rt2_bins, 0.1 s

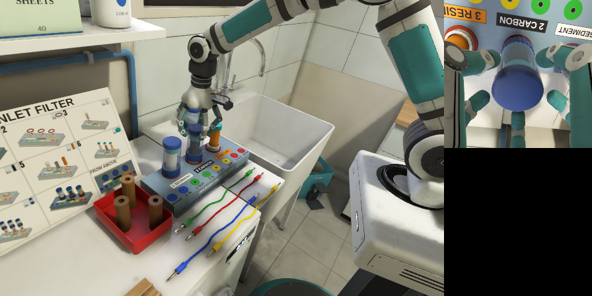R 632 -82 166, 0 0 -100, 89 46 0, 71, tips 0 -43 146, 41 -13 146, 26 35 146, -25 35 146, -41 -13 146. Base. Camera 350 576 599, 23 -79 -57, -92 -36 14

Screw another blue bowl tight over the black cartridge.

0 128 128 128 128 128 167 141 128 128 128 128 128 128 128 128 128 128 128 128 128 128 128 128 128 128
